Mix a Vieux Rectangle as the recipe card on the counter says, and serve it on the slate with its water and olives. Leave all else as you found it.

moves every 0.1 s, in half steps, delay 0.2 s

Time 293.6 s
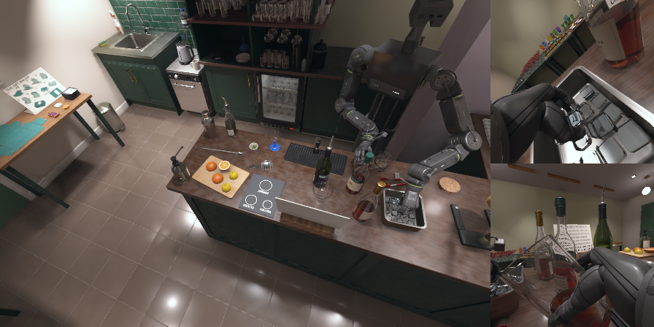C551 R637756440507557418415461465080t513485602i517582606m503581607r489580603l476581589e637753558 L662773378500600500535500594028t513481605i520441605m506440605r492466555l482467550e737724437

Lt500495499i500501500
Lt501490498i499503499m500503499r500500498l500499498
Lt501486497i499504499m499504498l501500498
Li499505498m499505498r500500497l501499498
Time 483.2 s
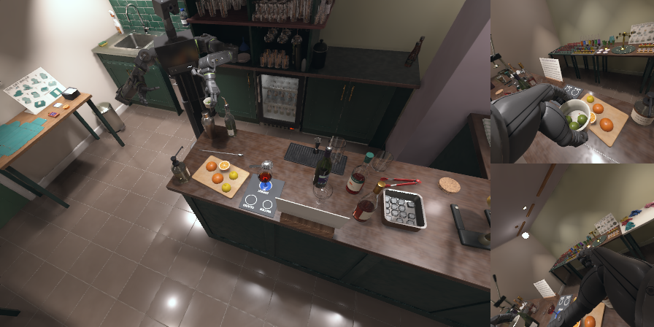C551 R353674513595510470470500405080t513477596i517601597m503602598r489602595l477596579e263716573 L430688505467591476440499580046t513490604i520431605m505431605r491464547l482465543e452671604

B510435547
B510436546
B509437545
B509439544
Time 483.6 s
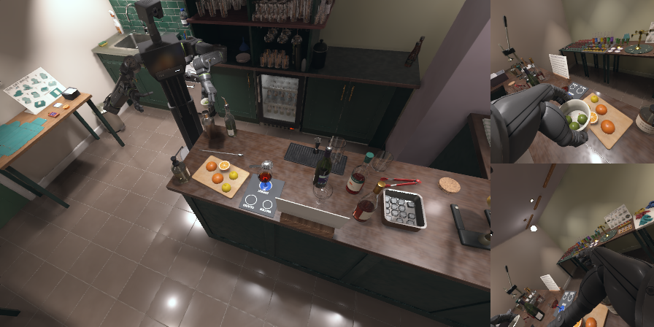C551 R349674501598510484484500401080t513477596i517601597m503602598r489602595l477596579e252716548 L426688504471591472429499571046t513490604i520431605m505431605r491464547l482465543e434671605

B509441543
B509444541
B507448538
B506452534
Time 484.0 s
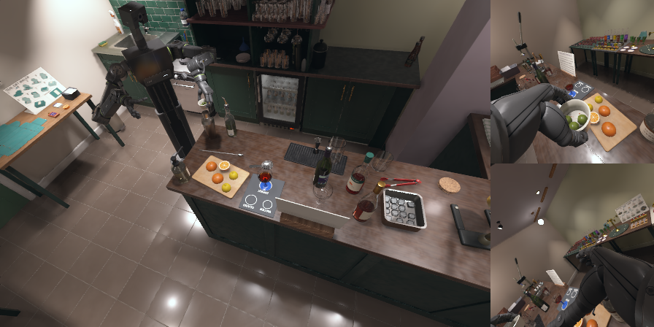C551 R347674490599510497497500400080t513477596i517601597m503602598r489602595l477596579e245716524 L423688503475591468421499561046t513490604i520431605m505431605r491464547l482465543e418671604

B506457531
B505462527
B504468523
B503474519
